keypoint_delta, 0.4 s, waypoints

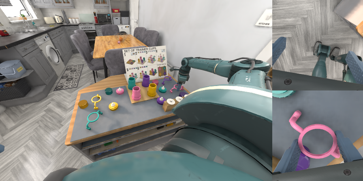R 336 458 567, 0 100 0, 34 0 94, 62. L -460 313 49, 0 100 -1, 71 1 70, 110. Base. Head -38 41. Camera 512, 0 66 75, 100 0 0

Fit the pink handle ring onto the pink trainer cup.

R478446495504500511496499488 L500500500 B500500500 E501500
